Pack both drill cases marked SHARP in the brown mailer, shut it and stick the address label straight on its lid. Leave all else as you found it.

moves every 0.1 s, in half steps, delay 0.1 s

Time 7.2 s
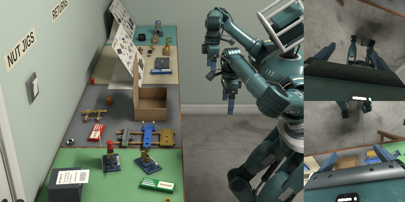C528 R562676652500600499502499400110e577635723 L572691592500600499499501600110e593647521

hold
R500494500 L500494500
R500480500e500482500 L500480500e500482500
R500464500e500464500 L500464500e500464500
R500454500e500454500 L500454500e500454500
R500452500e500456500 L500452500e500454500
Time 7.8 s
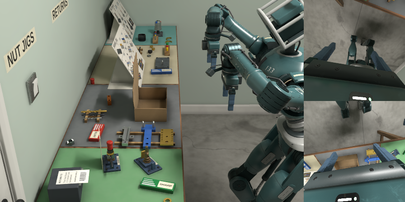C528 R562670652499600499502499400110e577631723 L572685592500600499499501600110e593643521

R500456500e500456500 L500456500e500456500
R500468500e498460502 L500468500e498460498
R500484500 L500486500
R500498500
L500500500
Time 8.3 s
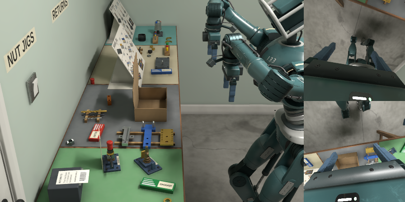C528 R562662652500600499502499400110e577621723 L572677592500600499499501600110e593633521

hold
hold
hold
B507496496
B518488488
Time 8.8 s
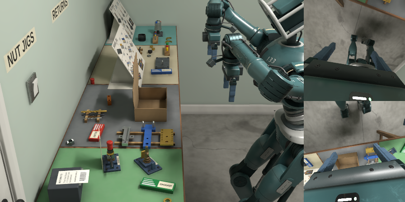C528 R562662652499600499502499400110e577621723 L572676592500600499499501600110e593633521

B531479479
B541473473
B546470470
B544471471
B537475475
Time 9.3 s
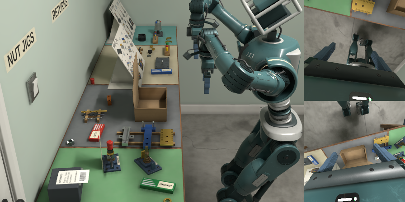C528 R544662672500600499493499400110e567621740 L548677612500600499508501600110e567633537

B527482481
B514491490
hold
hold
hold
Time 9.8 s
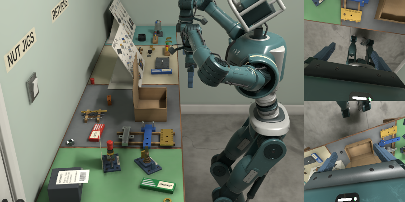C528 R536662684500600499488499401110e561621753 L537676623500600499513501599110e549633551

hold
hold
hold
R500500502500502500460 L499502496500500500465
R498506512500508500460 L491510479
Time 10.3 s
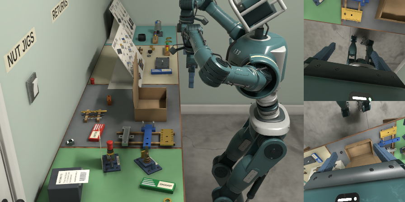C528 R536662683499600499488499401109e561621753 L538676623500600499513501599110e549633550

R494512525498518500460 L480522456500502500500
R491518538498528500468 L470534434500504500500
R489522548498534500500 L464540416500504500500
R487526550496536501500 L461542411500504500500
R487526552496538501500 L459544409500504500500
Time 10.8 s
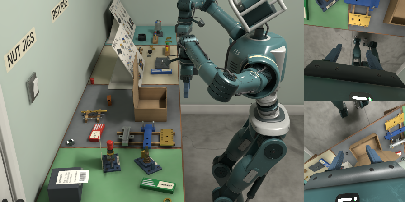C528 R534666693499600498466497406064e564624760 L531684607500600500515500599075e556643540

R487526552498538500500 L459546409498504502500
R487524552498536500500e529516536 L459546409498504502500
R487524552496536501500e531516534 L461544409498506500500
R487524552496538501500e529520534 L461544409
R487524552498538500500e527520531 L459544411500504502500
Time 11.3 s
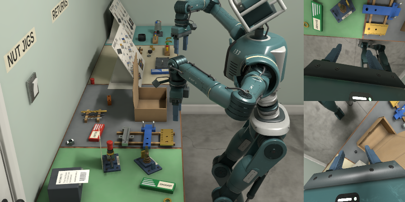C528 R530673707497600494435494424063e572630770 L520697583501600500520500598075e569655530

R487526552498536498500e526520529 L459544411500504502500
R487526552498536498500 L459542411498504500500
R487524552498538500500 L459544411498504500500
R487524552496538501500 L459544411500504502500
R487524552496536501500 L461544411500504502500
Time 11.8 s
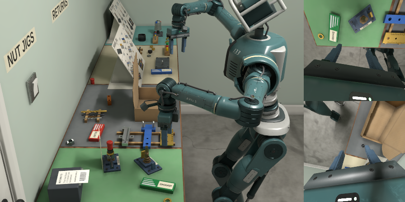C528 R527680721496600493413493452063e579636778 L509709558501600500524500597075e576660527

R485526553498536500500 L459544411498506500500
R485526553498536500500 L459542415
R487526552498538500500 L468532434500504502500
R489524552498538500500 L480520458e491496505
R487524552498536500500 L487508482e493492505
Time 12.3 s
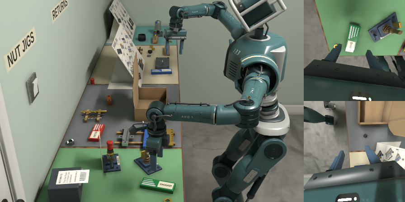C528 R523687736493599492401492486063e586642784 L500720537500600501527499596075e574661528

R486526555498536500500
R488526554496538501500
R487524552496538501500e524510511
R487524552498536500500
R487524552498536500500
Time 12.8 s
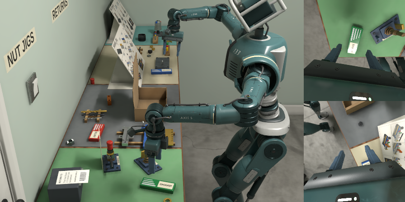C528 R519694750490599491403492521063e592647787 L499720535500600501528500596075e573660528

R487526552498538500500
R488526554498538500500
R487524552498536500500
R487526552498536500500
R487524552498536502500
